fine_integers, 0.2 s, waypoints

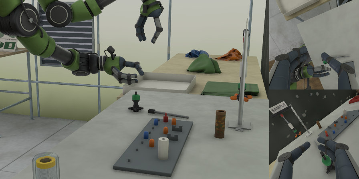R 547 38 135, 71 -67 -22, -69 -61 -39, 19, tips 0 -19 145, 12 17 147, -12 17 147. L 603 211 254, -7 7 -99, 71 -70 -10, 38, tips 0 28 145, 12 -27 147, -12 -27 147. Base. Camera 454 -1258 380, 6 97 -22, 100 -6 1
54733,3752,13509,19239,-12619,18059,1918,0,-1890,14521,1151,1728,14678,-1152,1748,14657,60285,21077,25369,-28132,-11697,614,3773,0,2799,14525,1152,-2684,14685,-1151,-2684,14685,0,0,0

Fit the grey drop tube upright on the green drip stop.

55366,3502,13722,18751,-15810,17524,1912,0,-1900,14518,1152,1743,14673,-1152,1719,14680,60274,21057,25372,-28121,-11694,607,3834,0,2805,14598,1151,-2721,14692,-1152,-2721,14692,0,-4,-2
